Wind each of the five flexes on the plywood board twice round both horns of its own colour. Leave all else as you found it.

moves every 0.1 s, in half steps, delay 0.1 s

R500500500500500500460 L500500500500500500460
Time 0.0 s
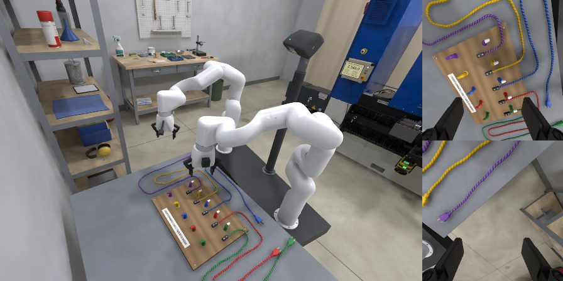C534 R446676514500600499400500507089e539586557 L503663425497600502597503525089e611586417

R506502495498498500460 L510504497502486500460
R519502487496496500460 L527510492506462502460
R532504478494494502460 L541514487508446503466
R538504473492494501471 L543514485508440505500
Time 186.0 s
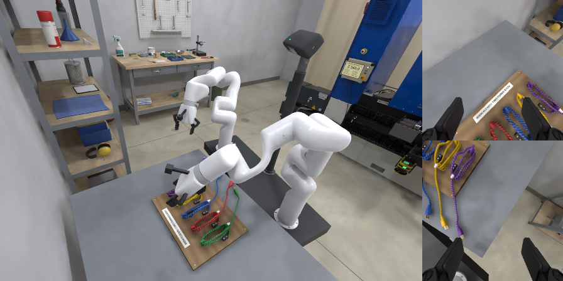C534 R473660507485593466407498536089e543609617 L476653384434575506510500600089e611586414

hold
hold
hold
hold
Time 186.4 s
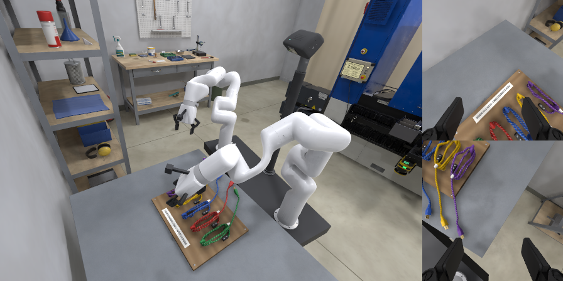C534 R473660507485593466407498536089e543609617 L476653384434575506510500600089e611586414

hold
hold
hold
hold
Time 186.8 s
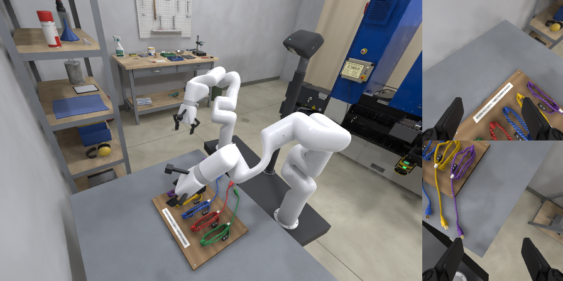C534 R473660507485593466407498536089e543609617 L476653384434575506510500600089e611586414

done
